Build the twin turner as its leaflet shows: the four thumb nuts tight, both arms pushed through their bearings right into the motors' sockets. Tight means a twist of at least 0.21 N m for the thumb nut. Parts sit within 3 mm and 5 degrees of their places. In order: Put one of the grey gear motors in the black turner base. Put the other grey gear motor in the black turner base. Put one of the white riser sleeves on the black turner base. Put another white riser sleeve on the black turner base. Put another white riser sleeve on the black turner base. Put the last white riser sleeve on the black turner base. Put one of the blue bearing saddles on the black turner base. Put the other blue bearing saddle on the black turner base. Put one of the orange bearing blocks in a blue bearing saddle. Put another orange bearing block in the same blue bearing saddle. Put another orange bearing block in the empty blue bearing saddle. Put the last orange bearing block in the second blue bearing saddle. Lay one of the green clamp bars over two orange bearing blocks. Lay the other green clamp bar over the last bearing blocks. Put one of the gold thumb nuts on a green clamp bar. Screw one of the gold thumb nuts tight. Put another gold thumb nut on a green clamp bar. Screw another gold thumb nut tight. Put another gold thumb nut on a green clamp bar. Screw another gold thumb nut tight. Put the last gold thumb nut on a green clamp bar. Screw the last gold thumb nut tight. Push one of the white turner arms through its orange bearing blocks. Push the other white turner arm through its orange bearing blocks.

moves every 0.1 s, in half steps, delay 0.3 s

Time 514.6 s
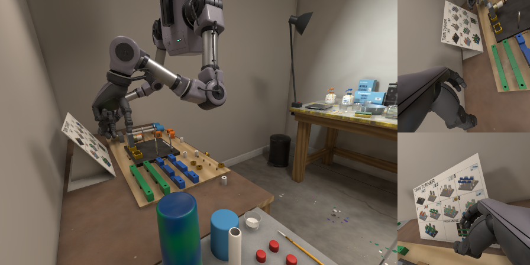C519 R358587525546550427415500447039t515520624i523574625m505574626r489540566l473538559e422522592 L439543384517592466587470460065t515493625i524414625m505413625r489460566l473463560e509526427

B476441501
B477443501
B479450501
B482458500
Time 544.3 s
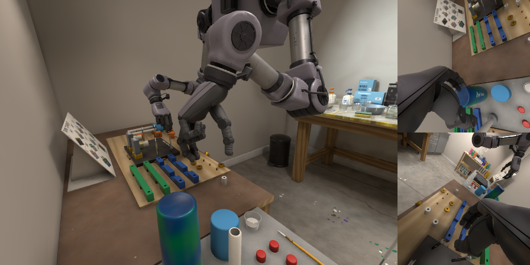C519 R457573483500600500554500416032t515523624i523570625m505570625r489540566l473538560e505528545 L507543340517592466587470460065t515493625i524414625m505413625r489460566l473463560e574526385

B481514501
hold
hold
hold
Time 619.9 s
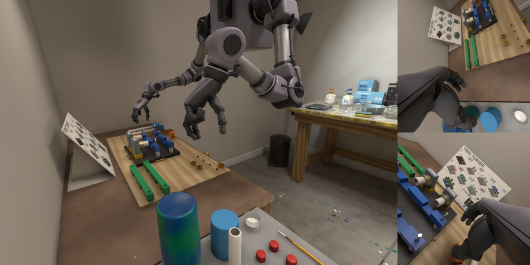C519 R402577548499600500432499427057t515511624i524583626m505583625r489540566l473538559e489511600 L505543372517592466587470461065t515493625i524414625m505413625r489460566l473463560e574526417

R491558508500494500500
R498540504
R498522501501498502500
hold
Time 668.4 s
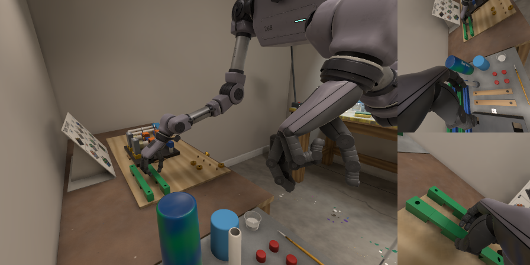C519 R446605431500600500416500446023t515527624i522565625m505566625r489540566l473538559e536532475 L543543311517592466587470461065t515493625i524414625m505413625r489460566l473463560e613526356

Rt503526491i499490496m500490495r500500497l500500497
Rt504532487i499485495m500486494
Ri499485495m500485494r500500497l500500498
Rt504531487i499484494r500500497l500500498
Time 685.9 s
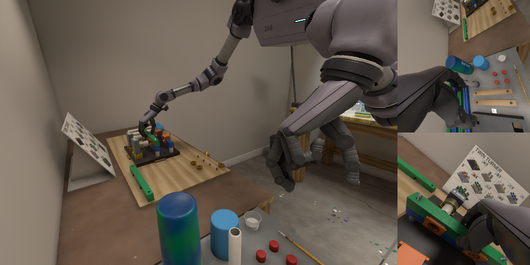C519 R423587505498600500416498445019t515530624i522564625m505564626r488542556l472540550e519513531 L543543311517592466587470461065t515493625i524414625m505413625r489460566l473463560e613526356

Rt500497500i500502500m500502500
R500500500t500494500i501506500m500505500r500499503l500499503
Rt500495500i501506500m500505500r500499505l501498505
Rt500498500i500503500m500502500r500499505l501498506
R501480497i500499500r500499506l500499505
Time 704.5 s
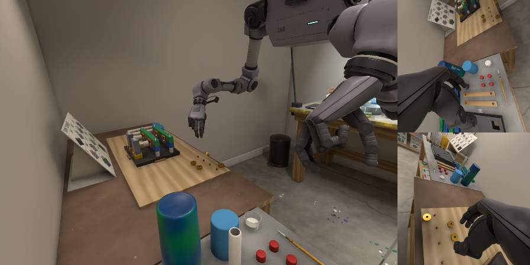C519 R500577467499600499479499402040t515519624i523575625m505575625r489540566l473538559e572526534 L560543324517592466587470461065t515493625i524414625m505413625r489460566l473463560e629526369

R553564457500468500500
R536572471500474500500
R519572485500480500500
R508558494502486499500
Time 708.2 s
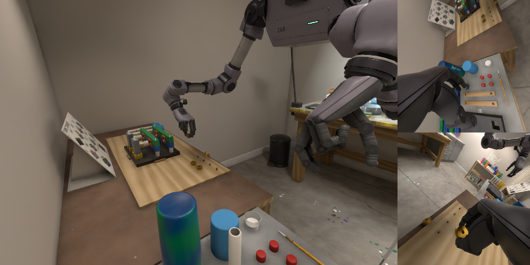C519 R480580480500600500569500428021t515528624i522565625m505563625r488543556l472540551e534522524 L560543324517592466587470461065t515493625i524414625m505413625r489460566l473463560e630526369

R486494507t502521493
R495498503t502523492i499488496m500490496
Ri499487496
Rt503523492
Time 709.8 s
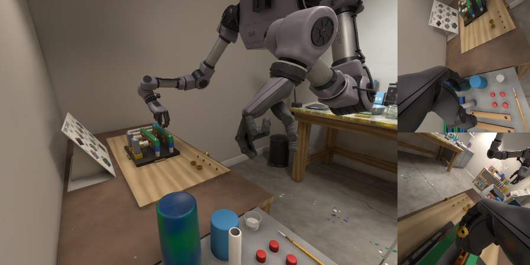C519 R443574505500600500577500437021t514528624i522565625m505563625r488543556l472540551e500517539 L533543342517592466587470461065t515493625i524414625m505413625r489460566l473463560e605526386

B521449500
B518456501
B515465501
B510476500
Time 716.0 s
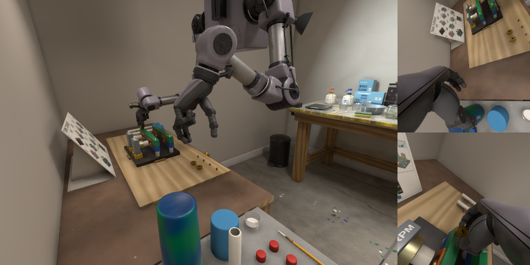C519 R407582530499600499447500585020t516528624i522565625m505562625r488543556l472540551e496533541 L499543366517592466587470461065t515493625i524414625m505413625r489460566l473463560e568526412

R500498500501526497500t502499500m500499500
R500496500501500497500i500501500m500501500
R499498498500456500500t501500500i500501500
R501500497500416500500t500498500i500503500m500503500
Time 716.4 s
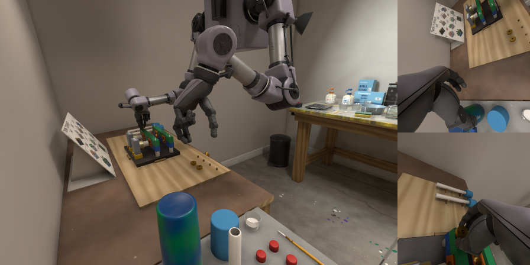C519 R407582530499600500506500600023t515527624i522566625m505564625r488543556l472540551e483530533 L499543366517592466587470461065t515493625i524414625m505413625r489460566l473463560e568526412

R503500501500396500500t500497500i500503500m500503499
R500500500500390500500
R500500500500392500500m500502500r500499502l500499501
R503500501498390501500m500502501r500499505l500499504
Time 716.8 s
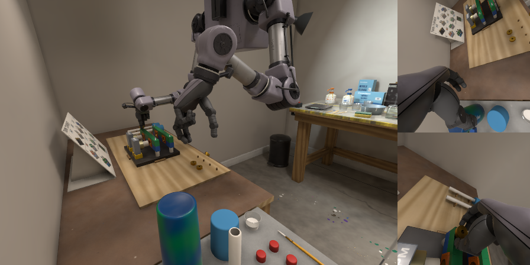C519 R407582530500600500467500594027t516525624i522569625m505567625r488543556l472540551e489532536 L499543366517592466587470461065t515493625i524414625m505413625r489460566l473463560e568526412

R501500502498392501500r500497506l501498505
R501500502498390501500t499500500r500498506l500498505
R500498500498392501500m500501500r500499505l500499504
R501498502497392499500r500500504l500500503
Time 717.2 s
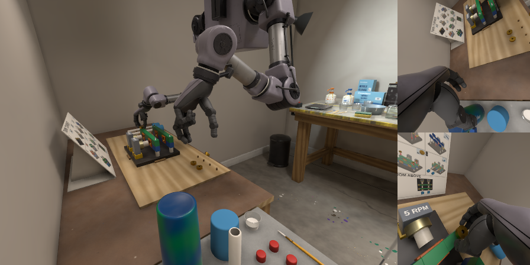C519 R407582530501600501410500543031t516523624i523570625m505569625r488542559l473539554e503533551 L499543366517593466587470461065t515493625i524414625m505413625r489460566l473463560e568526412

R501500502497392499500l500500502
R498500501497390499500
R498498501496392498500
R498496501498394497500
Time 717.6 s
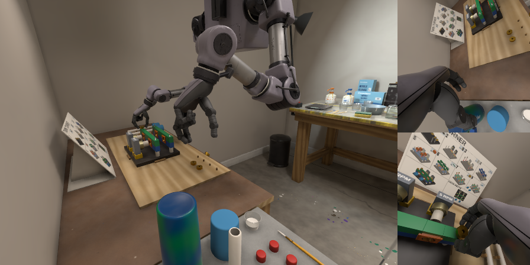C519 R407582530500600502403501476032t515523624i523570625m505570625r489540565l473538558e503528573 L499543366517593466587470461065t515493625i524414625m505413625r489460566l473463560e568526412

R498498501499392498500
R499498498498390497500
R497498499498390497500
R497496499498390497500
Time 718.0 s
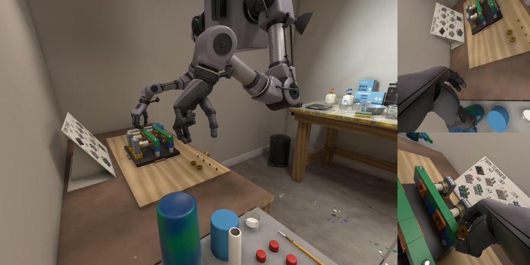C519 R407582530499600502457501410032t515523624i523570625m505570625r489540566l473538559e488517588 L498543366517592466587470461065t515493625i524414625m505413625r489460566l473463560e568526412

R500498500499390496500
R501498497499396496500t500501500i500499500m500498500
R501496497501420497500t500504500i500496500m500495500
R502496499502446496500
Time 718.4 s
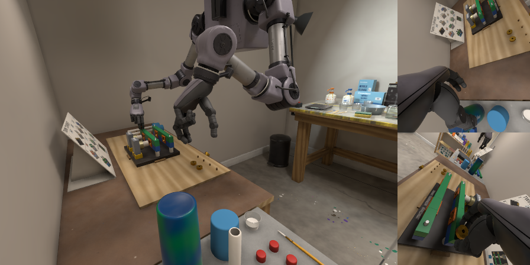C519 R407582531498600501525501403032t515523624i523570625m505570625r489540566l473538559e472516580 L499543366517592466587470461065t515493625i524414625m505413625r489460566l473463560e568526412

R503498501502472496500t500504500i500496500m500495500
Rt500503500i500501500m500499500
Rt501505499i500498500m500498499
R500500500t502517495i499492498m500492497r500500498l500500498
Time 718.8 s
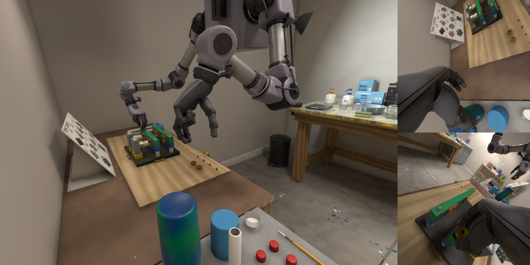C519 R407581530499600500576500435025t515526624i522567625m505566625r489540566l473538559e462518563 L499543366517592466587470461065t515493625i524414625m505413625r489460566l473463560e568526412

R500500500500508500500t503528490i499486496m500487494r500500497
R500500500500544500500t503528489i499486495m500486494r500500497l500500497
R501500502500584500500t503528490i499486496r500500497
R503500501500604500500t503526491m500488496r500500497l500500498
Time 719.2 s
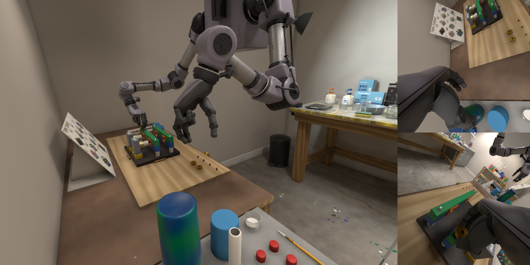C519 R407581530500600500577500436022t515528624i522566625m505564625r489540565l473538558e462518561 L498543366517592466587470461065t515493625i524414625m505413625r489460566l473463560e568526412

R503500501500612500500t504524492i499487497m500489496r500500497l500500498
R503500501498608501500t504521493i499489497m500490496r500500497l500500498
R503500501498610501500t504518494i499491497m500491497r500501497l500501498
R503502501498612501500t504516495i499492497m500493497l500501498
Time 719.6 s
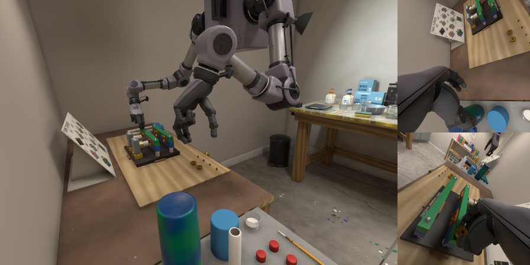C519 R407582530500600501537501407020t513529624i522565625m505564625r489540561l473538556e469517576 L498543366517593466587470461065t515493625i524414625m505413625r489460566l473463560e568526412

R503502501499610503500t503513497i499493498m500494498r500501498l500501498
R502500499499610503500t503512497r500501499l500501498
R502500499499610503500t502514496i499492498m500493498r500501499
R502500499499610503500r500501499l500501499
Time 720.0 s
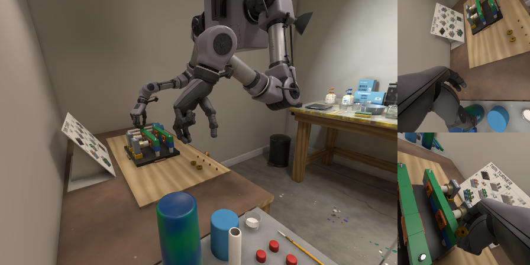C519 R407582530501600501461501408021t514529624i522566625m505564625r488541558l473538553e485516589 L498543366517593466587470461065t515493625i524414625m505413625r489460566l473463560e568526411

R502500499501610502500r500501499
R502500499501612502500t503515496i499491498
R502500499503610501500
R501500497503610501500
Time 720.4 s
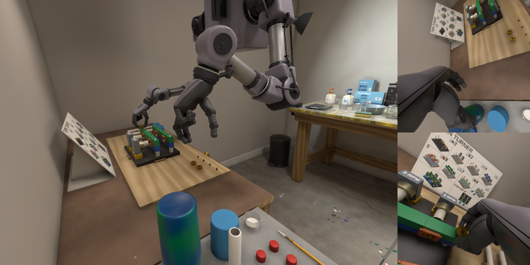C519 R407581530500600500407500463021t515529624i522566625m505564625r488542556l472539551e501526578 L499543366517592466587470461065t515493625i524414625m505413625r489460566l473463560e568526412

R499500498503610501500
R499500498503612501500t502514496
R499500498502610499500
R499500498502610499500t502513497i499493498m500495498
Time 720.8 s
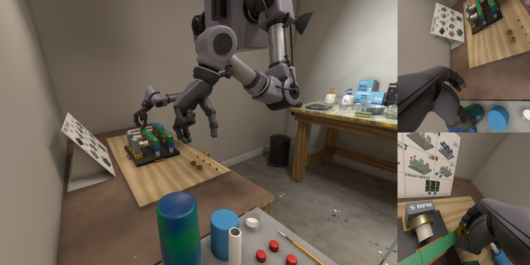C519 R407582530500600499413500549021t515529624i522566626m505564625r488543556l472540551e504533555 L499543366517592466587470461065t515493625i524414625m505413625r489460566l473463560e568526412

R500500500502604499500t501510497i500495498m500496498
R500498500502584499500t501503499i500498499m500499499
R500498500502552499500t501500500i500501500m500500501
R500500500502524499500t501500500m500501500
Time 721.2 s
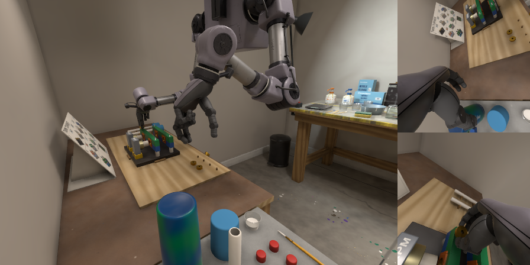C519 R407582530499600500474500597021t515528624i522566625m505564625r488543556l472540551e492533538 L499543366517592466587470461065t515493625i524414625m505413625r489460566l473463560e568526412

R500502500500500500500t501500500i500501500
R500502500500458500500t501500500i500501501m500501500
R500500500500416500500t500497500i500503500m500503500
R503500501500396500500t500496500i500504500m500504500
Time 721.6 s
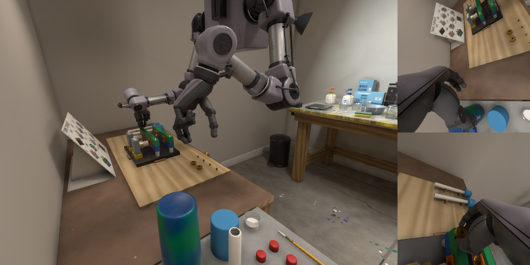C519 R407582530500600500506500600024t515527624i522567625m505565625r488543556l472540551e482530532 L499543366517592466587470461065t515493625i524414625m505413625r489460566l473463560e568526412

R500500500500392500500m500504500
R500500500500390500500t500499500i500501500m500503500r500499504l500499503
R501500502500392500500m500501500r500499505l500499504
R503500501498392501500r500499506l500499505
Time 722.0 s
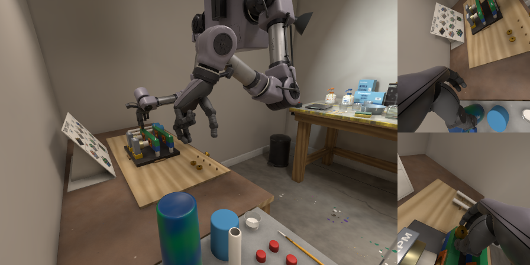C519 R407582530500600500450500586031t515524624i523570625m505569625r488543556l472540551e493533539 L499543366517593466587470461065t515493625i524414625m505413625r489460566l473463560e568526412

R500500500498390501500r500499505l500499505
R500498500498390501500r500499505l500499504
R500498500498392501500l500499503
R501498502497390499500r500499502
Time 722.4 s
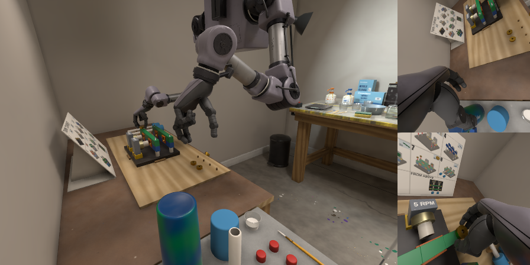C519 R407582530501600501403501524032t515523624i523571625m505570625r488541561l473539556e504533556 L499543366517593466587470461065t515493625i524414625m505413625r489460566l473463560e568526412

R499498503497390499500
R498498501497392499500
R500498500497392499500
R498498501498390497500
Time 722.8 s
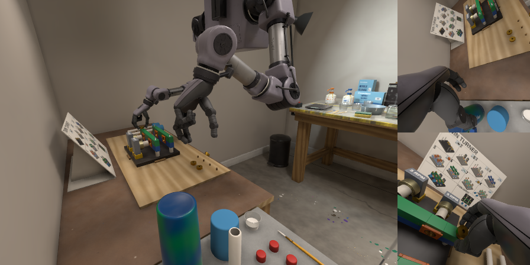C519 R407582530500600502414501448032t515523624i523571625m505570625r489540566l473537559e500525578 L499543366517593466587470461065t515493625i524414625m505413625r489460566l473463560e568526412

R498496501498392497500
R499496498498390497500
R499496498498390497500
R499498498499390498500
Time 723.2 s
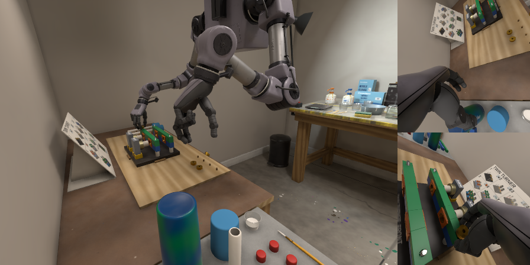C519 R407582531499600502476502403032t515523624i523571625m505570625r489540566l473537559e484516588 L499543366517592466587470461065t515493625i524414625m505413625r489460566l473463560e568526412

R499498498499396498500t500502500i500498500m500498500
R501498497501418497500t500505500i499494500m500495500
R501496497502446496500m500495500
R502498499502472496500t500504500i500495500m500495500
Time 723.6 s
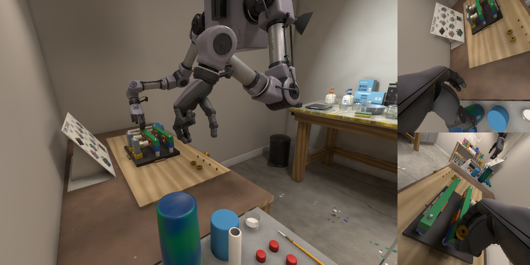C519 R407582531498600500543501410032t515523624i523571625m505570625r489540566l473537559e469517575 L498543366517592466587470461065t515493625i524414625m505413625r489460566l473463560e568526412

Rt500504499i500497499m500498499
Rt501516495i499492497m500494497r500501498l500500498
Rt502526491i499487496m500489495r500500497
R500500500500508500500t503524492i499488496m500490496r500500497l500500497
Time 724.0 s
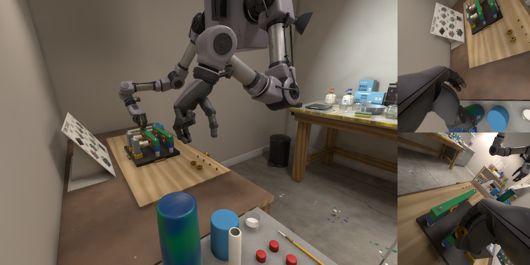C519 R407582530500600500577500437024t515526625i522566626m505565626r489540566l473537559e462518562 L499543366517592466587470461065t515493625i524414625m505413625r489460566l473463560e568526412

R500500500501544502500t503524492i499487496m500490496r500500497
R501500502501584502500t503523492r500500497l500500498
R501500502500606500500t503522493i499488497m500492497r500500497l500500498
R501500502497610499500t504520494i499489497r500501497l500500498
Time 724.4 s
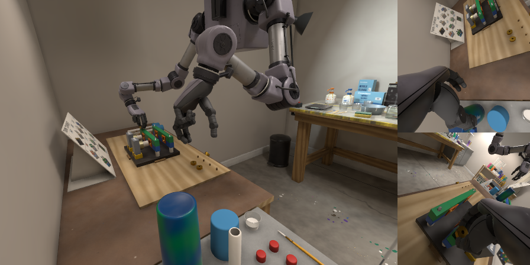C519 R407582530500600500576500435021t515528624i522565625m505564625r489540563l473537557e462518562 L498543366517592466587470461065t515493625i524414625m505413625r489460566l473463560e568526412

R501500502498610501500t504519494m500493497r500501497l500501498
R503500501498610501500t503517495i499490497m500493498l500501498
R503500501499608503500t503515496m500494498r500501498l500501498
R503500501499608503500t503514496i499491497l500501498
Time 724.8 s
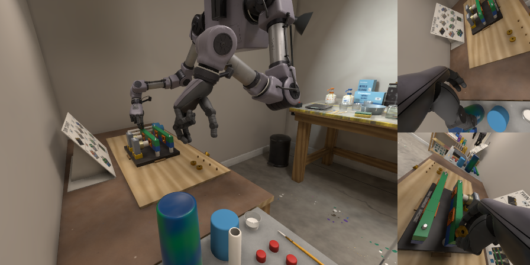C519 R407582530500600501518501402021t514529624i522565625m505564625r489540559l473537555e473516581 L499543366517593466587470461065t515493625i524414625m505413625r489460566l473463560e568526411

R502500499499608503500m500494498r500501499
R502500499499610503500t503513497i499491498r500501499l500501499
R502500499499608503500t503514496l500501499
R502500499501610502500
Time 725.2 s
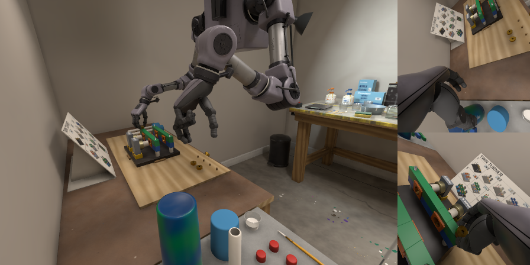C519 R407582530501600501435501424021t515529624i522566625m505564625r488542556l473539552e489518588 L498543366517593466587470461065t515493625i524414625m505413625r489460566l473463560e568526412

R502500499501612502500
R500500500503612501500
R499500498503612501500t502513496m500495498
R499500498503610501500
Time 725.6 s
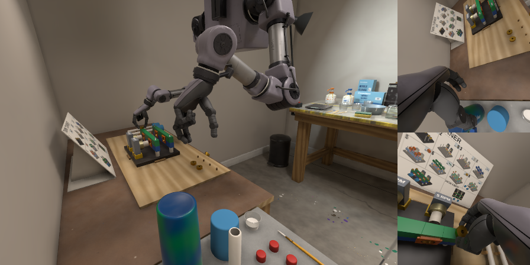C519 R407582530501600499400501491021t515529624i522566626m505564625r488543556l472540551e503528572 L499543366517592466587470461065t515493625i524414625m505413625r489460566l473463560e568526412

R499500498503612501500t501512496
R500500500502610499500t502513496
R500500500502612499500t502514496
R500498500502606499500t502511497i499493498m500496499
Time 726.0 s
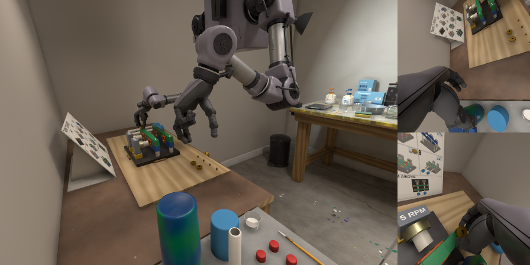C519 R407582530500600499418500558021t515528624i522566626m505564625r488543556l472540551e502533550 L499543366517592466587470461065t515493625i524414625m505413625r489460566l473463560e568526412

R502498499503580498500t501504499i500498499m500499499
R500498500503554498500t500499500i500501500m500501500
R500500500502526499500
R500500500500500500500i500501500m500501500
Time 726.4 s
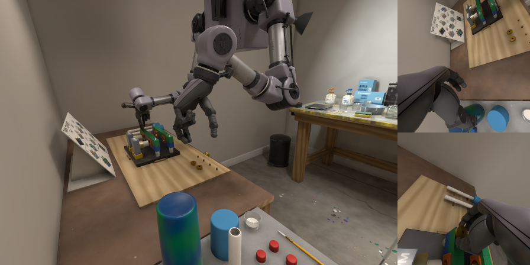C519 R407582530499600499483501598021t515528624i522565626m505564625r488543556l472540551e488532535 L499543366517592466587470461065t515493625i524414625m505413625r489460566l473463560e568526412

R500500500499456498500t500499500i500501500m500501500
R500502500499416498500t500497500i500503500m500503500
R503502501500394500500i500503500m500503500
R502500499501392502500m500503500
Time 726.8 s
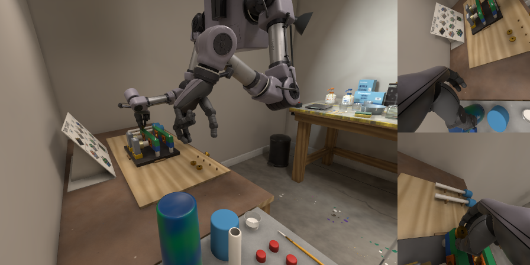C519 R407582530499600500505500600025t514526624i522567626m505565625r488543556l472540551e483530532 L498543366517592466587470461065t515493625i524414625m505413625r489460566l473463560e568526412

R500498500501392502500t501500500i500502500r500498504l500499503
R501500502500390500500t501500500r500497506l500499504
R501500502498392501500r500498508l500499504
R501498502498390501500i500500499l500499505
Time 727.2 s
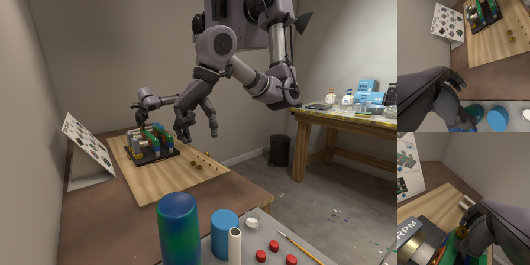C519 R407582530500600500442500581031t514524624i523570626m505569625r488543556l472540551e497533542 L499543366517593466587470461065t515493625i524414625m505413625r489460566l473463560e568526412

R501498502498388501500m500501500r500500504l500499504
R500498500498390501500i500499500l500499504
R500498500497392499500
R500498500497390499500
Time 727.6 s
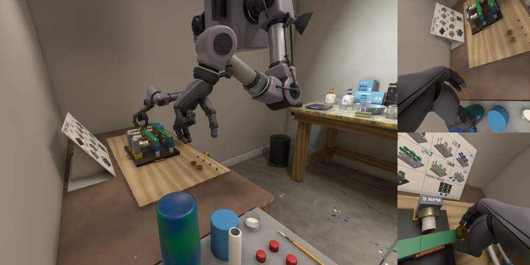C519 R407582530500600501400500505031t515524624i523571625m505570625r489540564l473538557e505532561 L499543366517593466587470461065t515493625i524414625m505413625r489460566l473463560e568526412

R499498503497388499500
R498498501499392498500
R498498501499392498500
R499498498498390497500
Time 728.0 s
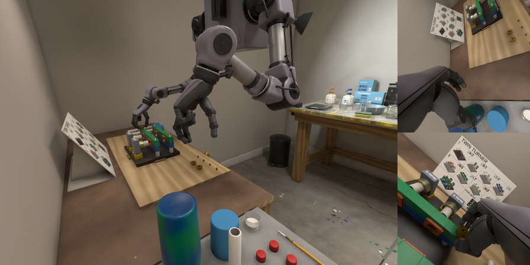C519 R407582530499600502426501433032t515524624i523570625m505571625r489540566l473538560e497523582 L499543366517593466587470461065t515493625i524414625m505413625r489460566l473463560e568526412

R499498498498390497500
R499496498498388497500
R499496498498392497500
R499498498501396497500i500498500m500499500
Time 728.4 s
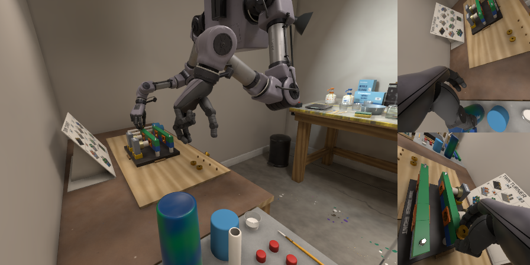C519 R407582531499600502496502400032t515524624i523570625m505571625r489540566l473538560e480515587 L499543366517592466587470461065t515493625i524414625m505413625r489460566l473463560e568526412

R501498497501416497500t500504500i500495500m500496500
R501498497501446497500i500495500
R501498502502474496500i500495500m500496500
Rt500499500i500499499m500498500
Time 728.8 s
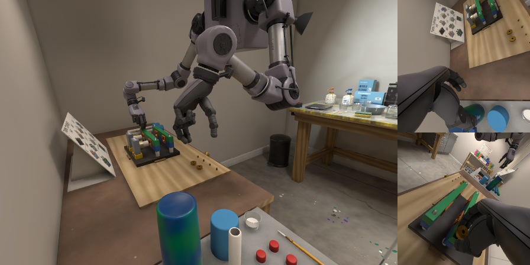C519 R407582530499600500566501425031t515524624i522569625m505570625r489540566l473538560e466518570 L498543366517592466587470461065t515493625i524414625m505413625r489460566l473463560e568526412

R500500500t501510498i499494498m500496499r500500499l500500499
Rt502523493i499488496m500491496r500500497l500500497
R500500500501508502500t503531488i499484495m500487494
R500500500501544502500r500500497l500500497
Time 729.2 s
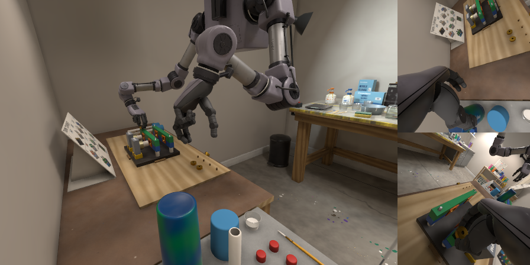C519 R407582530500600500577500437025t515526624i522566625m505566625r489540566l473538560e462518561 L499543366517592466587470461065t515493625i524414625m505413625r489460566l473463560e568526412

R500500500500584500500t504529489i499483495m500487495r500500497l500500498
R500500500498606501500t504527490m500489496l500500498
R500500500498610501500t504525491i499484495r500500497l500500498
R501500502498610501500t504522493i499487496m500491497l500501498
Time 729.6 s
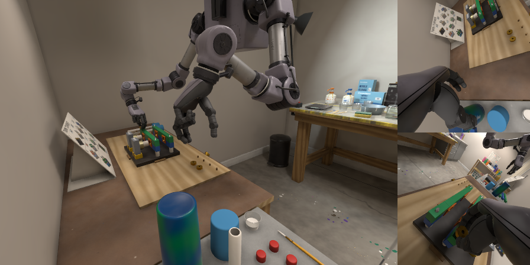C519 R407582530500600501563501422020t514529623i522565625m505564624r489540562l473538556e463518565 L498543366517592466587470461065t515493625i524414625m505413625r489460566l473463560e568526412

R501500502498610501500t504519494i499488496m500493497r500501497l500501498
R500500500499610503500t504517495i499489497m500494498l500501498
R502500499499610503500t503515496i499490497l500501498
R502500499499608503500t502514496m500494498r500501499
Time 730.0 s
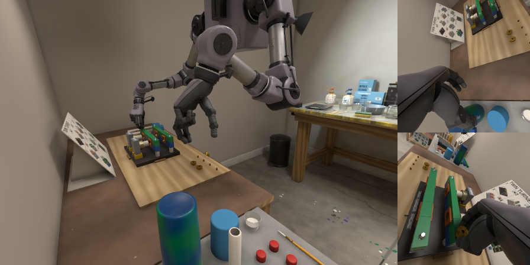C519 R407582530501600501489501401021t514529624i522565625m505564624r489540559l473538553e476515585 L499543366517593466587470461065t515493625i524414625m505413625r489460566l473463560e568526411

R502500499499610503500m500495498l500501499
R500500500499610503500r500501499
R500500500501610502500t503516495i499489497m500494498r500501499
R500500500503610501500t503517495m500493498
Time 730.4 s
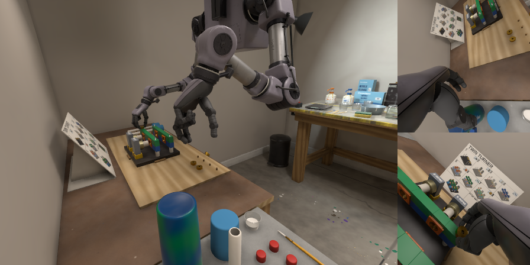C519 R407582530501600500428501431021t515529624i522565625m505565624r488541557l472539551e494520585 L499543366517593466587470461065t515493625i524414625m505413625r489460566l473463560e568526412

R500500500503610501500i499488497
R500500500503612501500
R500500500503610501500
R500500500503610501500
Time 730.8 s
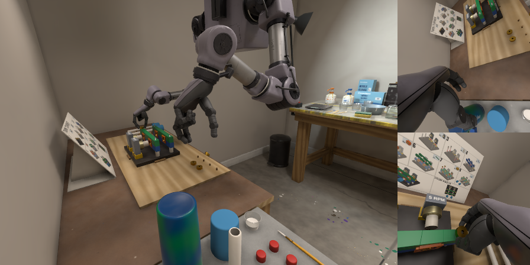C519 R407582530501600499401501512021t515529624i522566625m505564625r488543556l472540551e505530566 L499543366517592466587470461065t515493625i524414625m505413625r489460566l473463560e568526412

R502500499502610499500t503516495i499490497m500495498
R502500499502610499500t503515496
R500500500503606498500t502511497i499492498m500496499
R502500499503580498500t500504499i500497499m500499499
